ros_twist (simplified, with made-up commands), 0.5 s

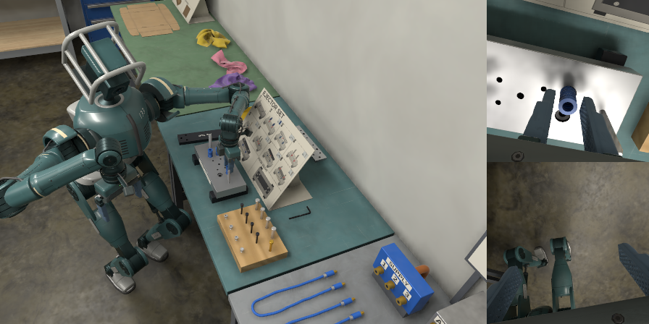R 384 -251 247, 0 0 -100, 0 -100 0, 110. L 425 197 103, 0 0 -100, 87 -50 0, 29. Base. Camera 1093 -653 1140, -42 60 -68, 79 61 5

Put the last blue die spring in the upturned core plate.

right_twist: {linear: {x: 0.000, y: 0.000, z: 0.000}, angular: {x: 0.00, y: 0.00, z: 0.00}}
right_gripper: {position: 0.110}
left_twist: {linear: {x: 0.000, y: 0.000, z: 0.180}, angular: {x: 0.00, y: 0.00, z: 0.00}}
left_gripper: {position: 0.029}
cmd_vel: {linear: {x: 0.000, y: 0.000}, angular: {z: 0.000}}
